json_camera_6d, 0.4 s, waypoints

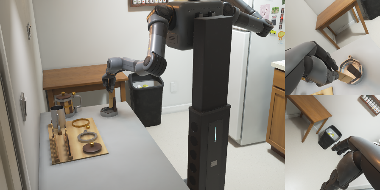R 538 -528 2165, 3 94 34, -49 -28 82, 96, tips 17 -13 122, 29 106 123, 6 107 125, -18 107 121. L -194 -31 1855, 0 93 38, 50 33 -80, 0, tips 17 -38 123, 24 -55 124, 6 -54 125, -13 -42 56. Base. Camera 1603, -3 -94 -34
{"right": {"position": [0.538, -0.528, 2.165], "rotation": [-0.871, 0.192, -0.453, -0.491, -0.284, 0.824], "gripper": 0.096, "thumb": [0.017, -0.013, 0.122], "index": [0.029, 0.106, 0.123], "middle": [0.006, 0.107, 0.125], "ring": [-0.018, 0.107, 0.121]}, "left": {"position": [-0.194, -0.031, 1.855], "rotation": [0.868, -0.190, 0.459, 0.496, 0.326, -0.804], "gripper": 0.000, "thumb": [0.017, -0.038, 0.123], "index": [0.024, -0.055, 0.124], "middle": [0.006, -0.054, 0.125], "ring": [-0.013, -0.042, 0.056]}, "base": [0.000, 0.000, 0.000]}

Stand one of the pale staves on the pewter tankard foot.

{"right": {"position": [0.538, -0.528, 2.165], "rotation": [-0.871, 0.192, -0.453, -0.491, -0.284, 0.824], "gripper": 0.096, "thumb": [0.017, -0.013, 0.122], "index": [0.029, 0.106, 0.124], "middle": [0.006, 0.107, 0.125], "ring": [-0.018, 0.107, 0.121]}, "left": {"position": [-0.183, -0.011, 1.873], "rotation": [0.880, -0.184, 0.437, 0.474, 0.333, -0.815], "gripper": 0.000, "thumb": [0.019, -0.053, 0.118], "index": [0.024, -0.049, 0.122], "middle": [0.006, -0.047, 0.121], "ring": [-0.013, -0.042, 0.056]}, "base": [0.000, 0.000, 0.000]}
